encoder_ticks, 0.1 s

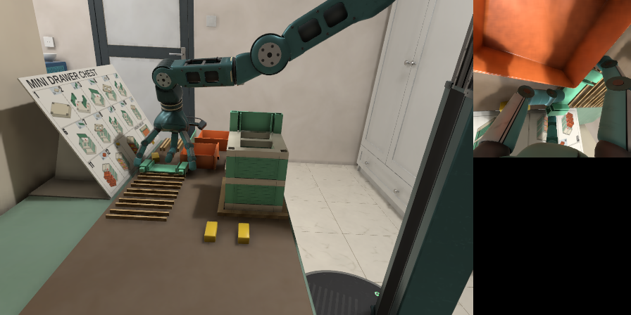R joints -17 49 36 -18 -84 -91, 586 175 25, -13 36 -92, -31 87 38, 107, tips 0 14 135, 74 43 152, -74 43 152. Torso joints 662. Base. Camera 138 769 345, 35 -86 -38, -92 -40 5
1859,2600,2454,1848,1097,1009,107,0,14,135,74,43,152,-74,43,152,662,0,0,2048

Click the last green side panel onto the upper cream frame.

1860,2598,2459,1848,1095,1008,103,0,14,135,71,41,152,-70,41,152,662,0,0,2048
